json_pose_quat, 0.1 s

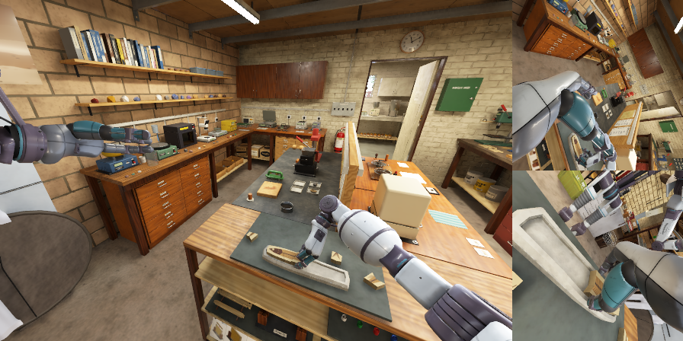R 719 -104 55, 15 46 -88, -95 31 0, 35, tips 22 20 153, 21 94 154, 9 56 79. L 532 336 591, 55 -82 -14, -75 -57 35, 119, tips 21 14 152, 30 -130 154, 6 -130 154. Camera 126 11 700, 91 11 -39, 12 -99 0
{"right": {"position": [0.719, -0.104, 0.055], "rotation": [0.201, -0.570, 0.784, 0.145], "gripper": 0.035, "thumb": [0.022, 0.020, 0.153], "index": [0.021, 0.094, 0.154], "middle": [0.009, 0.056, 0.079]}, "left": {"position": [0.532, 0.336, 0.591], "rotation": [0.406, 0.720, -0.228, 0.514], "gripper": 0.119, "thumb": [0.021, 0.014, 0.152], "index": [0.030, -0.130, 0.154], "middle": [0.006, -0.130, 0.154]}}

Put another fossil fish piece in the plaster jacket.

{"right": {"position": [0.719, -0.104, 0.059], "rotation": [0.201, -0.571, 0.783, 0.142], "index": [0.021, 0.095, 0.154]}, "left": {"position": [0.532, 0.336, 0.592]}}
